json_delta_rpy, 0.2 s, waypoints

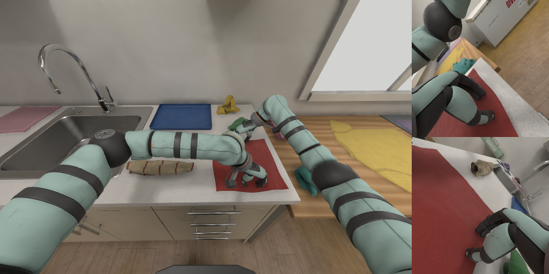R 594 -156 923, 0 2 -100, -2 100 2, 32, tips 13 17 104, 18 61 105, 3 61 105. L 387 -160 923, 0 -2 -100, -2 100 -2, 30, tips 12 -18 104, 18 -60 105, 4 -61 105. Base. Head 0 35. Camera 151 0 1365, 73 0 -68, 0 -100 0

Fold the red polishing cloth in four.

{"right": {"position": {"x": 0.3, "y": 0.2, "z": -4.4}, "rotation": {"roll": 0.4, "pitch": 0.2, "yaw": 0.0}, "grip": 0.23, "thumb": {"thumb_x": 1.0, "thumb_y": 11.0, "thumb_z": -2.0}, "index": {"index_x": 0.0, "index_y": -7.0, "index_z": -1.0}, "middle": {"middle_x": 0.0, "middle_y": -3.0, "middle_z": 0.0}}, "left": {"position": {"x": 0.5, "y": -0.1, "z": -3.0}, "rotation": {"roll": -0.2, "pitch": 0.1, "yaw": 0.0}, "grip": 0.20, "thumb": {"thumb_x": 2.0, "thumb_y": -12.0, "thumb_z": -2.0}, "index": {"index_x": 0.0, "index_y": 7.0, "index_z": -1.0}, "middle": {"middle_x": 0.0, "middle_y": 4.0, "middle_z": -1.0}}}
